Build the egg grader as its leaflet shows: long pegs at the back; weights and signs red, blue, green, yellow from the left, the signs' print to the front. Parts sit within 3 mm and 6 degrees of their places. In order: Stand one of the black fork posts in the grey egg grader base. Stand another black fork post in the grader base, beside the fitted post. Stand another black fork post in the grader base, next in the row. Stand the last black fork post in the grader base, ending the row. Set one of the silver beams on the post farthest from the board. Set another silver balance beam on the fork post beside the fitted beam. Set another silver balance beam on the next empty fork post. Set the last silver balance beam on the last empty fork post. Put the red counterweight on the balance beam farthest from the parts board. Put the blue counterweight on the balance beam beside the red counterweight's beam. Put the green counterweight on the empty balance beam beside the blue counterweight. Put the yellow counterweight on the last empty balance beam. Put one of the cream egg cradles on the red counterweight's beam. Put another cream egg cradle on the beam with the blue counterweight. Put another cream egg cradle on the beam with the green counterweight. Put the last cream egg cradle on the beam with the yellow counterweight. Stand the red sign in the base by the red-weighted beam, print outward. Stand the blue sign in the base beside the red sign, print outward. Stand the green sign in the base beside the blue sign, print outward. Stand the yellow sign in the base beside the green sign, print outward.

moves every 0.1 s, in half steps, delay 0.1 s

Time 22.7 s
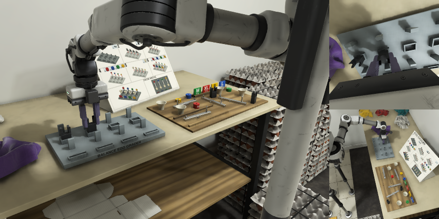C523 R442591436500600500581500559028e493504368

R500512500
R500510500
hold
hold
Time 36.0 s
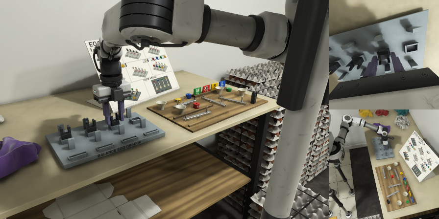C523 R458593448500600500581500559038e492504371

R530422515500498500506
R561438531500496500500
R586466542500492500500
R602490551500492500500e496494520
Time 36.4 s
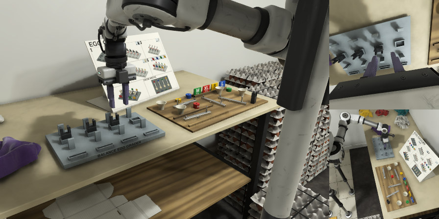C523 R464579451500600500580500560039e495496370

R606496553500492500500e489516521
R606502553499492497500
R604502552498492499500
R606502553500492500500
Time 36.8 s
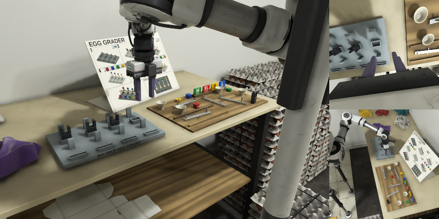C523 R485578462500600500577500564044e493496375

R606502553500494500500
R604502552501494498500
R604502552501492498500e490516568
R604502552501492498500e487532569
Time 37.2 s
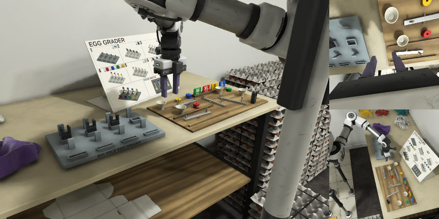C523 R506578473500600500573501568044e492493388

R604502552500492500500e493524580
R604502552500492500500
R606502553500492500500
R604502552500494500500
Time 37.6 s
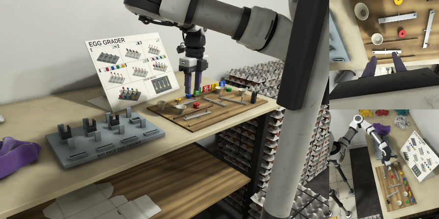C523 R527578483500600500569500572044e491497404

R604502552500494500500
R604502552501492498500
R604502552501492498500
R603502554500492500500
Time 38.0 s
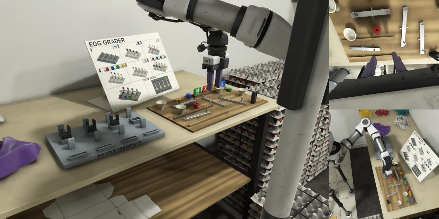C523 R549579494500600500565500576044e496496425

R604502552500494500500
R604502552500492500500
R602502551501492498500
R597504549503492499500e562516582
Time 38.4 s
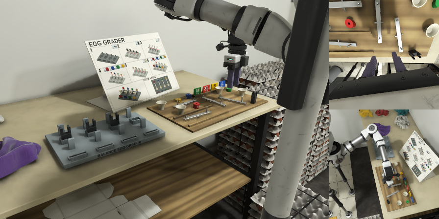C523 R570579505500600499561501579044e507497445

R589508546502494501500e560520572
R577514538500494500500e556520562
R564520533
R544528524
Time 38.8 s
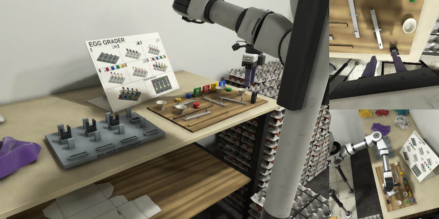C523 R588581514500600500557501582044e520501460

R527534514
R512530507503498499500
R504522502
hold
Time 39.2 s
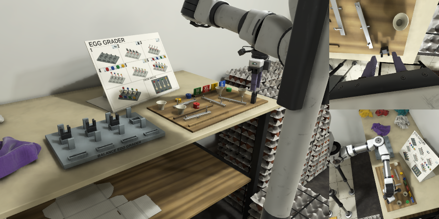C523 R595587517500600500556500583044e525504466

hold
R500500500
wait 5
R502510501500502500500
R502522501
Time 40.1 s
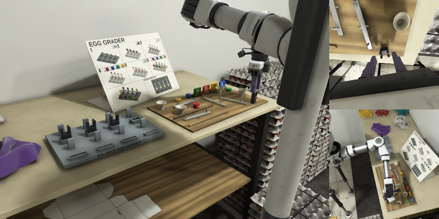C523 R595588517500600500556500583044e525505466

R503532499500502500500
R503534499
R502530501
R500522500
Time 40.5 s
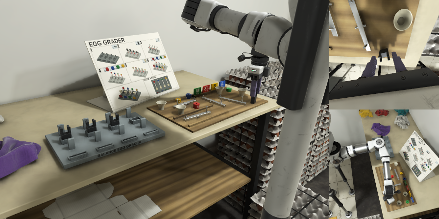C523 R595594517500600500557500582044e525508467

R500512500
hold
hold
R500500500500500500476
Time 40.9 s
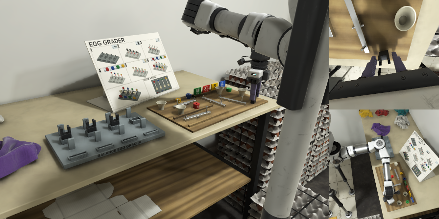C523 R595597517500600500557500582044e526510467

hold
hold
hold
hold
hold
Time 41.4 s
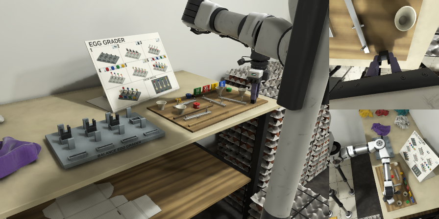C523 R595597517500600500557500582028e526510467

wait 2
R498480499
R493458497
R467442486500502500500
R439440471499504502500
R413454460500506500500
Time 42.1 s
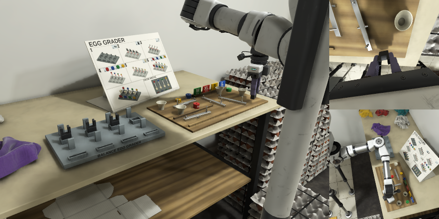C523 R593590516500600501558499582028e523506465

R403472453498510499500
R395490450498510499500
R395494452497508501500
R395496452499508502500
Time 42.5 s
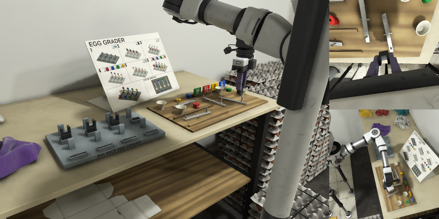C523 R574583507500600500562499578028e509500449

R395494452500508500500
R395496450500508500500
R395496450498508499500
R395496452497508501500
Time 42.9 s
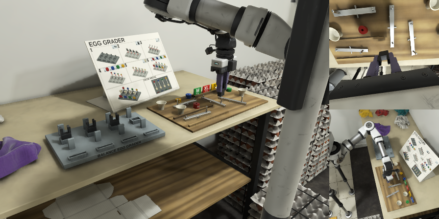C523 R553582497500600501566499575028e498498430

R395494452499508502500e471502402
R395496452500508500500e477502403
R395496450500508500500e483502405
R393496451500508500500
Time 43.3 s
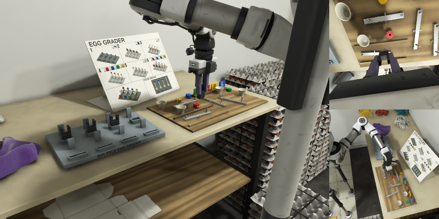C523 R531581487500600500571500571028e492498410

R395494452499508502500
R395496452499508502500
R395496452500508500500
R395496452500508500500
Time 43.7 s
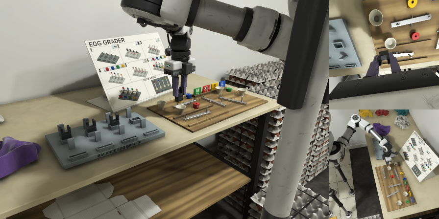C523 R510580477500600500575500566028e491498393

R395496452500508500500
R402498455499508502500
R409504458499508502500
R422510464499508502500
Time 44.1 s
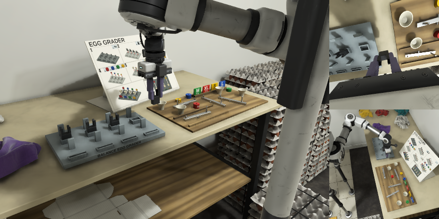C523 R489580467500600500578500562028e491499380

R437518470
R456528481500502500500
R473534488
R487530494
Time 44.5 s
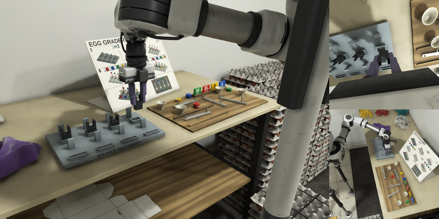C523 R476583461500600499581500559028e491502376

R496522498
hold
hold
R500500500
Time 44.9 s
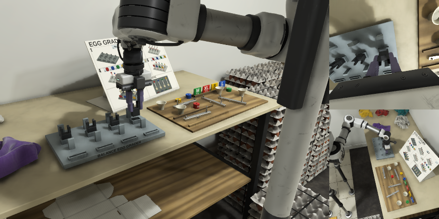C523 R474588460500600499581500559028e491505376

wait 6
R500504500
R500508500
R500510500
R500510500
R500510500
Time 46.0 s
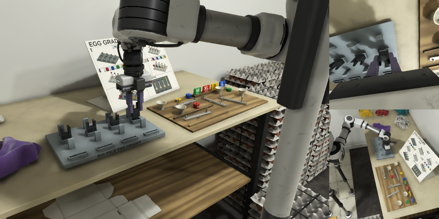C523 R474589460500600499581500559028e491506376

R500510500
R500510500
R500510500
R500500500
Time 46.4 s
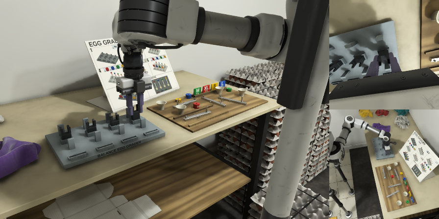C523 R474591460500600499581500559028e490507376

hold
hold
hold
hold
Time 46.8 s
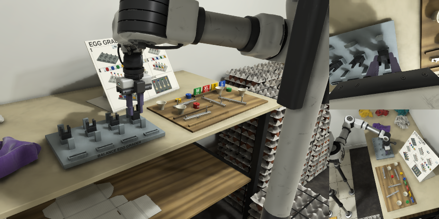C523 R474591460500600499581500559028e490507376

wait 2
R500496500
R500492500
R501488498
R501494498
R500504500
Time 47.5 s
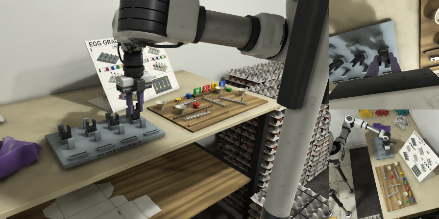C523 R474590460500600499581500559028e491506376

R500510500
R500512500
R500512500
R500512500
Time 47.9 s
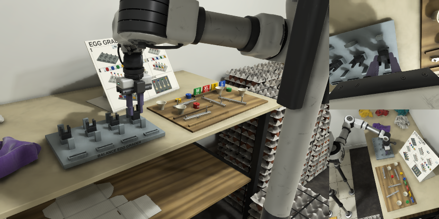C523 R474592460500600499581500559028e491506376

R500512500
R500512500
hold
hold
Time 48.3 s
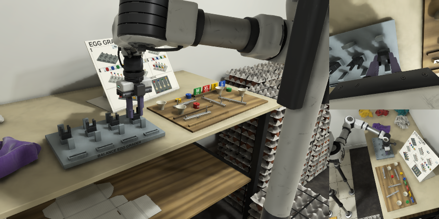C523 R474594460500600499581500559028e490508376

R500500500
hold
hold
R500500500500500500510
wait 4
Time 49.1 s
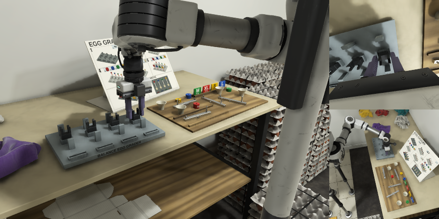C523 R474594460500600499581500559038e490508376

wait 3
R500480500
R502456501
R512438503
R524436506500504500492
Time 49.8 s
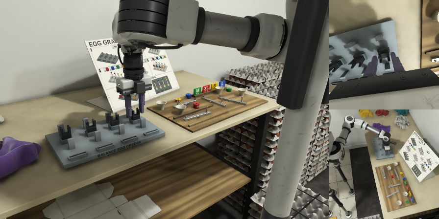C523 R474590460500600499581500559038e491506376

R535452509500518500500
R543472512500536500500
R553488514500556500500
R562494518500570500500
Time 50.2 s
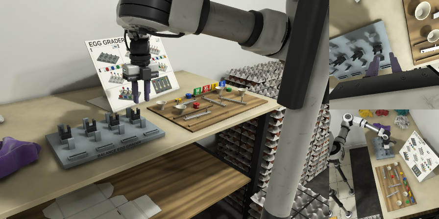C523 R480580462500600500587500549030e492500375

R574498521500578500500
R584500524500578500500
R588502523500578500500
R588502523501578498500
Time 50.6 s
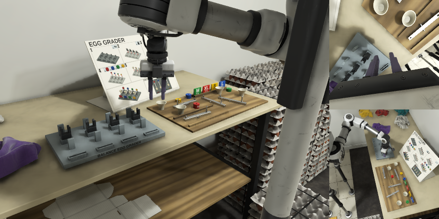C523 R495580466499600500600501499030e491500378

R585504524501580498500
R580506522501578498500
R568508519500572500500
R556508516500564500500
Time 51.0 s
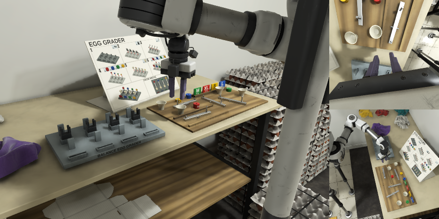C523 R512580471500600500584500446030e490502385

R546510514500552500500
R541516511500536500500
R535526509500520500500
R527534508
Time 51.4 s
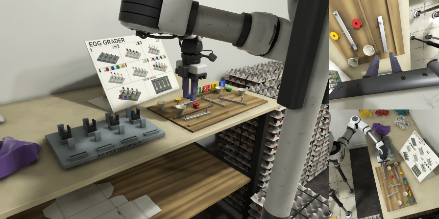C523 R522583474499600500558500419030e489503392

R517530505
R506522501
hold
R500504500
